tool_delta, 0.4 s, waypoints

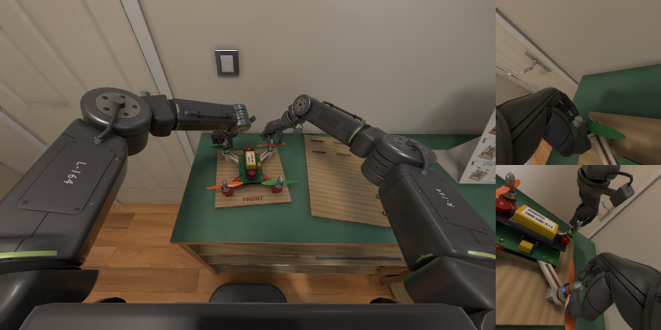R 96 470 516, 0 100 0, -94 0 33, 12, tips 14 22 91, 14 57 91, 6 36 62, -8 33 55, -18 33 50. L -95 471 500, 1 100 0, 77 0 -64, 12, tips 14 -22 90, 15 -57 92, 5 -37 62, -8 -34 55, -19 -34 49. Base. Head 0 50. Camera 563, 0 77 64, 100 0 0

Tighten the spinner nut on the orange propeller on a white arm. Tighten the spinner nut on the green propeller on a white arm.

R500501499500500500496t500504500i500496500m500500500r500500499l500500500 L499500500500499499496t500496500i500504500m500500499r500501501l501501502 B500500500
